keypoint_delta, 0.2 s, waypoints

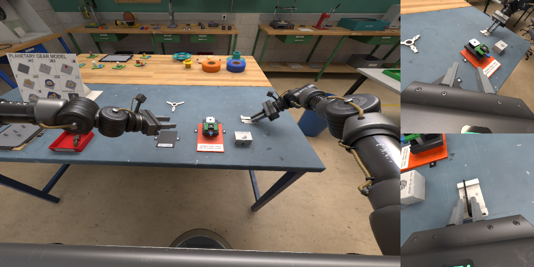R 301 502 573, -73 68 6, 8 -1 100, 18. L -127 384 416, 68 50 54, 62 0 -79, 41. Base. Head 1 48. Camera 524, 0 74 68, 100 0 0

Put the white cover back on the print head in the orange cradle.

R502497500500499500500499500 L500500500503500497497500504 B500500500
